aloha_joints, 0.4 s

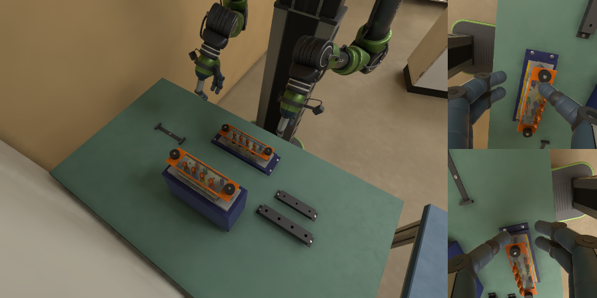R joints -25 -18 140 -20 -88 -153, 359 -133 172, 0 0 -100, -99 13 0, 30, tips 0 -24 146, 12 23 146, -12 23 147. L joints -21 -22 142 -16 -83 -158, 350 152 167, 0 0 -100, 100 8 0, 40, tips 0 29 146, 12 -28 147, -12 -28 147. Torso joints 731. Base. Camera 825 255 763, -43 -31 -85, -56 83 -2
[-0.362, -0.379, 2.478, -0.282, -1.450, -2.763, 0.32, 0.000, 0.029, 0.146, 0.012, -0.028, 0.147, -0.012, -0.028, 0.147, -0.439, -0.310, 2.445, -0.357, -1.529, -2.666, 0.24, 0.000, -0.024, 0.146, 0.012, 0.023, 0.146, -0.012, 0.023, 0.147, 0.731, 0.000, 0.000, 0.000]

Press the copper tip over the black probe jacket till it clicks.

done
